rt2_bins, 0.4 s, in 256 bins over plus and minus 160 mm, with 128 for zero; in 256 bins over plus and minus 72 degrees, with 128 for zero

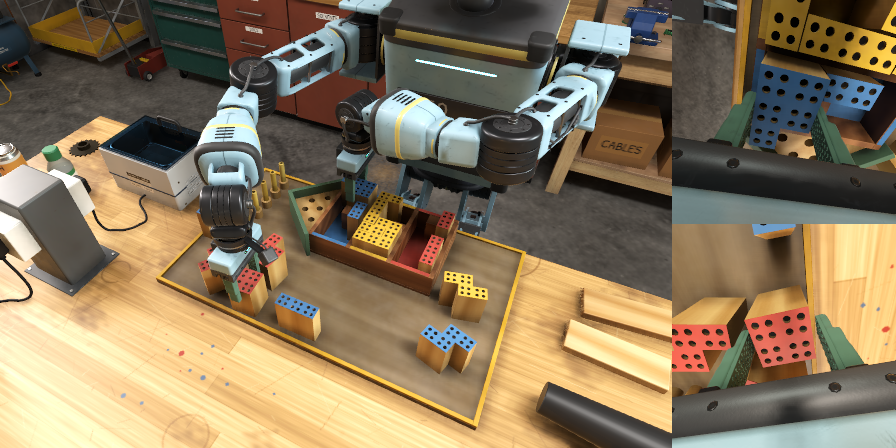R 623 -235 87, 0 0 -100, 100 8 0, 64. L 290 -146 110, -1 -1 -100, 100 0 -1, 54. Base. Camera 1028 187 800, -63 -33 -71, -45 89 -2

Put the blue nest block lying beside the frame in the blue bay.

0 128 128 127 128 128 128 119 127 128 116 128 128 128 156 128 128 128
